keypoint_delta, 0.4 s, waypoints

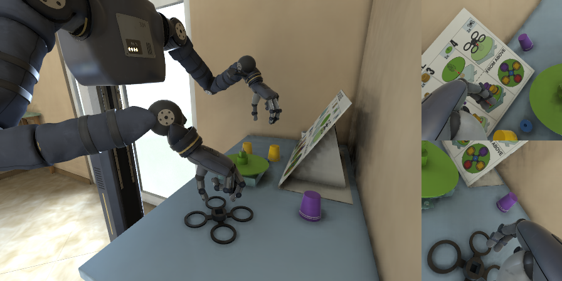R 8 271 419, 0 100 0, 100 0 3, 50, tips 15 15 124, 24 80 125, 6 80 125, -10 40 66, -22 39 59. L 192 159 740, -1 100 0, -62 0 79, 60, tips 15 -10 124, 24 -84 125, 6 -84 125, -10 -40 66, -21 -39 60. Base. Camera 336, -1 30 95, 100 4 0

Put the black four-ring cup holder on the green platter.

R500500500496500500505500500t500497500i500502500m501502500r500500501l501500500 L546494550484499491517499511t500500500i500500500m500500500r500500500l500500500 B500500500
